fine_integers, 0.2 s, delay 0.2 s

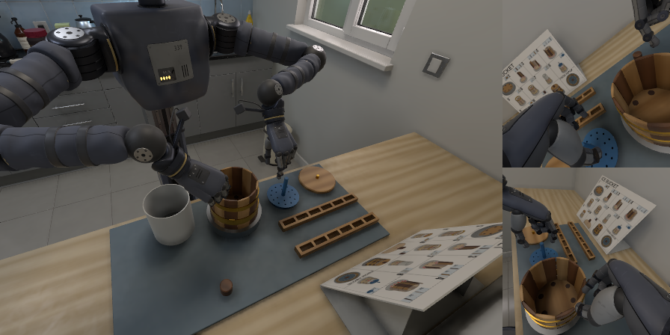R 480 -86 1079, -27 30 -92, 85 52 -8, 8, tips 15 31 125, 15 64 126, 7 43 74, -10 40 66, -21 39 59. L 483 117 1048, 0 -4 -100, -97 25 -1, 37, tips 15 -11 125, 15 -83 126, 6 -43 75, -10 -40 66, -21 -39 59. Base. Camera 843 -290 1530, -56 49 -67, 63 78 5
47980,-8565,107901,-13647,-23821,-1831,769,1513,3084,12474,1523,6384,12581,662,4322,7390,-977,4017,6581,-2099,3938,5937,48251,11696,104775,19133,-24596,475,3675,1500,-1124,12462,1476,-8251,12569,624,-4347,7451,-979,-4002,6574,-2142,-3918,5943,0,0,0

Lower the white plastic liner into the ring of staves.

43913,-13058,108132,-6722,-28361,-409,804,1504,3085,12476,1514,6367,12575,658,4285,7364,-983,4031,6559,-2073,3935,5940,50194,16611,101615,18840,-25096,30,3696,1514,-1122,12466,1481,-8207,12570,625,-4348,7461,-993,-4018,6520,-2120,-3919,5951,1,0,-2
